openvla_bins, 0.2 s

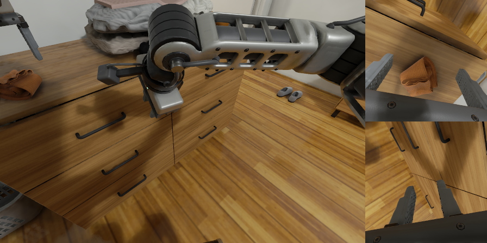R -77 -39 395, -31 31 90, -41 -90 17, 35. L -390 -135 362, -11 67 73, -62 53 -58, 101. Base. Camera 524, 0 -71 -70

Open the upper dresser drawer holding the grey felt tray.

100 134 149 135 123 123 80 98 114 142 133 95 105 248 128 128 128
